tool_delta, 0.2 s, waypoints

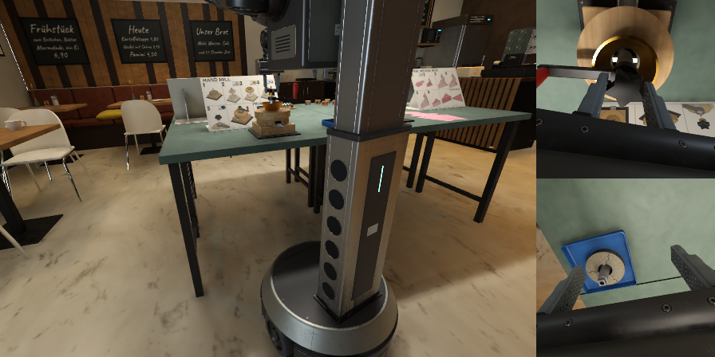R 265 17 1344, 0 100 0, -30 0 96, 110. L 15 69 1199, 0 100 0, -99 0 -11, 44. Base. Camera 1049, -1 40 92, 100 4 0

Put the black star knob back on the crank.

R500500500500500500501 L500500504500500500490 B500500500
